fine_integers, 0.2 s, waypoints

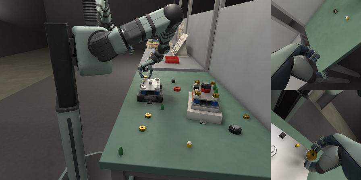R 362 7 939, 0 1 -100, -75 66 1, 33, tips 12 16 104, 20 62 105, 5 62 105, -8 34 55. L 374 389 1016, 0 0 -100, -94 34 -1, 37, tips 12 -15 105, 20 -64 105, 5 -64 105, -8 -34 55. Base. Camera -75 -910 1248, 35 86 -37, 93 -37 1
36150,722,93858,12985,-28593,-97,3319,1224,1636,10399,1975,6180,10493,550,6250,10495,-804,3373,5501,37378,38904,101553,-17998,25747,-95,3720,1224,-1453,10454,1953,-6430,10498,483,-6438,10541,-831,-3374,5501,0,0,0

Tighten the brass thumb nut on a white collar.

36113,800,93938,17794,-25847,-89,2536,1224,1984,10398,1975,5836,10493,550,5857,10494,-805,3407,5463,37369,38939,101544,-17995,25747,-100,3721,1228,-1422,10463,1950,-6436,10495,480,-6443,10537,-831,-3368,5444,-2,1,2
